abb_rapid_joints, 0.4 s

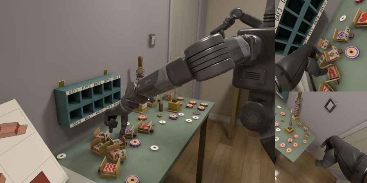R joints 110 76 -78 109 100 -79 7, 420 -321 405, 0 0 -100, 87 50 0, 35, tips 15 13 124, 15 81 126, 6 43 74, -10 40 66, -22 39 59. L joints 82 105 -110 107 54 -27 21, 320 582 93, 0 24 -97, -100 0 0, 35, tips 15 -12 124, 15 -81 125, 6 -44 73, -10 -41 63, -21 -39 57. Torso joints 308. Base. Camera -317 993 499, 73 -61 -29, -64 -77 -1
T_ROB_R: MoveAbsJ [109.8,75.6,-78.1,109.1,100.4,-79.5,7.0], vmax, fine, tool0;
T_ROB_R: g_MoveTo 34.5;
T_ROB_R: Set_thumb [15.1,12.6,124.2];
T_ROB_R: Set_index [14.7,80.8,125.5];
T_ROB_R: Set_middle [6.4,43.4,73.8];
T_ROB_R: Set_ring [-9.6,39.9,65.7];
T_ROB_R: Set_little [-21.7,39.1,59.0];
T_ROB_L: MoveAbsJ [81.7,105.2,-109.7,107.0,53.7,-26.8,21.0], vmax, fine, tool0;
T_ROB_L: g_MoveTo 35.1;
T_ROB_L: Set_thumb [15.0,-12.2,124.4];
T_ROB_L: Set_index [15.1,-80.8,125.3];
T_ROB_L: Set_middle [6.4,-43.8,72.8];
T_ROB_L: Set_ring [-10.2,-40.8,62.5];
T_ROB_L: Set_little [-21.3,-38.8,57.1];
Set_torso [307.8];
Set_base [0.0,0.0,0.0];

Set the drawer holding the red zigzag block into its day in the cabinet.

T_ROB_R: g_MoveTo 35.1;
T_ROB_R: Set_thumb [14.4,12.1,124.2];
T_ROB_R: Set_index [14.7,81.0,125.6];
T_ROB_R: Set_middle [6.5,44.0,73.1];
T_ROB_R: Set_ring [-9.6,40.1,65.5];
T_ROB_R: Set_little [-21.3,38.8,58.5];
T_ROB_L: MoveAbsJ [82.5,111.0,-109.5,106.0,56.2,-29.6,30.8], vmax, fine, tool0;
T_ROB_L: g_MoveTo 35.6;
T_ROB_L: Set_thumb [15.2,-11.7,124.4];
T_ROB_L: Set_index [15.2,-81.5,125.3];
T_ROB_L: Set_middle [6.4,-43.4,74.4];
T_ROB_L: Set_ring [-10.2,-40.6,65.6];
T_ROB_L: Set_little [-20.6,-38.8,58.9];
